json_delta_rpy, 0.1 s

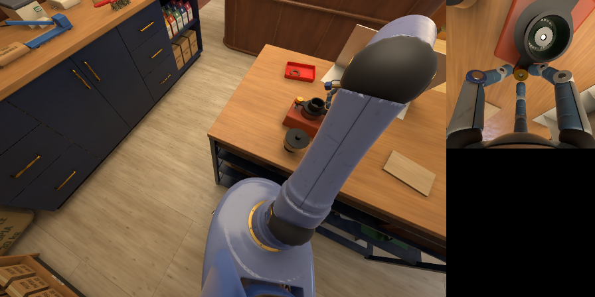R 494 -212 134, 0 1 -100, 91 -41 0, 30, tips 0 -23 146, 20 12 146, -20 12 146. Base. Head 8 62. Camera 4 160 628, 47 6 -88, 14 -99 0

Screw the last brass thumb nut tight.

{"arm": {"position": {"x": -0.1, "y": -0.3, "z": -0.3}, "rotation": {"roll": 0.0, "pitch": 0.0, "yaw": -0.7}, "grip": 0.17, "thumb": {"thumb_x": 0.0, "thumb_y": 2.1, "thumb_z": 0.0}, "index": {"index_x": -1.6, "index_y": -1.0, "index_z": 0.0}, "middle": {"middle_x": 1.5, "middle_y": -1.1, "middle_z": 0.0}}}
